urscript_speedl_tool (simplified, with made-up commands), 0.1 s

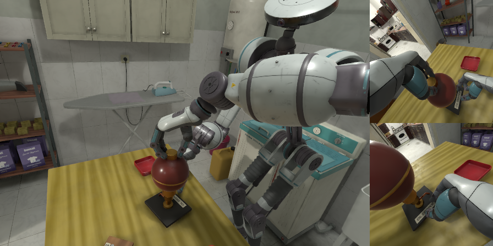R 10 604 610, 5 65 -76, -95 26 16, 13, tips 22 35 154, 23 81 155, 9 54 93. L -9 387 550, 0 100 1, 100 0 -4, 27, tips 20 -33 153, 31 -80 155, 6 -80 154. Camera 639, 4 45 89, 100 -9 0

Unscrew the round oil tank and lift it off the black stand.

right: speedl(in_tool([0.000, 0.001, -0.001, 0.00, 0.00, 0.00]), a=5)
right: rq_move(197)
right: set_thumb([0.000, 0.000, 0.000])
right: set_index([0.000, 0.000, 0.000])
right: set_middle([0.000, 0.000, 0.000])
left: speedl(in_tool([-0.002, -0.003, -0.001, -0.04, 0.02, -1.59]), a=5)
left: rq_move(229)
left: set_thumb([0.000, 0.000, 0.000])
left: set_index([0.000, 0.000, 0.000])
left: set_middle([0.000, 0.000, 0.000])
